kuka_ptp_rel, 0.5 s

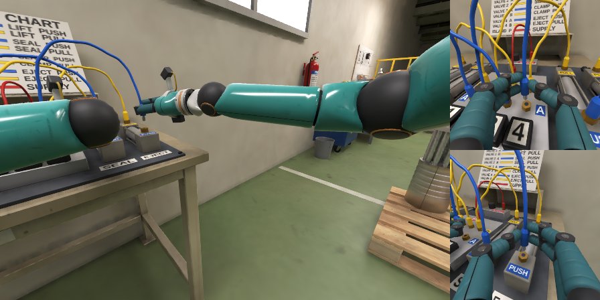R joints 70 41 -45 79 27 -12 117, 747 -49 133, 80 59 -13, 60 -79 11, 7, tips 0 -13 144, 12 11 146, -12 12 147. L joints 74 25 -55 80 -27 -93 172, 703 146 107, 85 50 -14, 50 -86 -9, 7, tips 0 12 144, 12 -11 146, -12 -13 146. Torso joints 420. Base. Head -25 20. Camera 186 -39 192, 85 -40 -34, -42 -91 0

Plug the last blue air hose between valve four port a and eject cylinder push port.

R: PTP_REL {A1 0.55, A2 -0.50, A3 -0.81, A4 -1.70, A5 0.39, A6 1.71, A7 -0.16}
R: GRIP(0.0)
R: SET_thumb({thumb_x 0.0, thumb_y -0.1, thumb_z 0.0})
R: SET_index({index_x 0.0, index_y -1.0, index_z 0.1})
R: SET_middle({middle_x 0.0, middle_y 0.1, middle_z 0.0})
L: PTP_REL {A1 -0.75, A2 -0.30, A3 0.99, A4 -0.57, A5 -1.20, A6 1.43, A7 -0.51}
L: GRIP(0.0)
L: SET_thumb({thumb_x 0.0, thumb_y 7.7, thumb_z 5.9})
L: SET_index({index_x 0.0, index_y -6.0, index_z 4.0})
L: SET_middle({middle_x 0.0, middle_y -6.0, middle_z 4.0})
